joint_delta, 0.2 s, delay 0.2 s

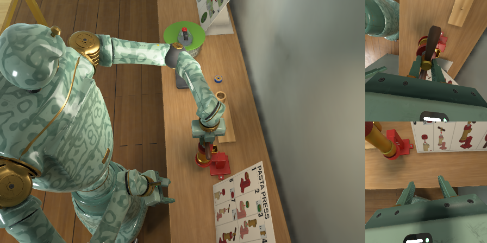R joints 46 34 -74 126 52 -97 -97, 401 -57 176, 51 26 -82, 46 -89 0, 60. L joints 76 28 -72 90 117 -123 29, 495 136 259, 0 0 -100, 95 32 0, 25. Torso joints 409. Camera 533 -356 1198, -13 50 -85, 97 24 -1

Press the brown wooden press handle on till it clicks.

R500501501503501497502500 L516504493507520493511490
